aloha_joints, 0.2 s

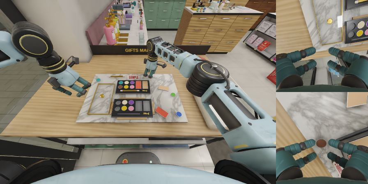R joints 88 3 -91 34 90 -86 -124, 628 -86 29, 2 1 -100, -90 43 -2, 27, tips 19 -21 109, 19 21 109, -19 21 110, -19 -21 109. L joints 136 70 -119 125 110 -93 131, 373 262 157, 0 0 -100, -20 -98 0, 26, tips 19 21 109, 19 -21 109, -19 -21 109, -19 21 109. Torso joints 648. Base. Head 0 52. Camera 129 2 481, 61 0 -79, 0 -100 0
[2.370, 1.214, -2.080, 2.187, 1.921, -1.626, 2.281, 0.23, 0.019, 0.021, 0.109, 0.019, -0.021, 0.109, -0.019, -0.021, 0.109, -0.019, 0.021, 0.109, 1.534, 0.050, -1.594, 0.593, 1.565, -1.498, -2.157, 0.24, 0.019, -0.021, 0.109, 0.019, 0.021, 0.109, -0.019, 0.021, 0.110, -0.019, -0.021, 0.109, 0.648, 0.000, 0.000, 0.000, -0.001, 0.909]

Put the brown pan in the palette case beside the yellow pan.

[2.370, 1.214, -2.080, 2.186, 1.922, -1.625, 2.281, 0.23, 0.019, 0.021, 0.109, 0.019, -0.021, 0.109, -0.019, -0.021, 0.109, -0.019, 0.021, 0.109, 1.530, 0.035, -1.597, 0.568, 1.557, -1.487, -2.167, 0.24, 0.019, -0.021, 0.109, 0.019, 0.021, 0.109, -0.019, 0.021, 0.109, -0.019, -0.021, 0.109, 0.648, 0.000, 0.000, 0.000, -0.001, 0.909]
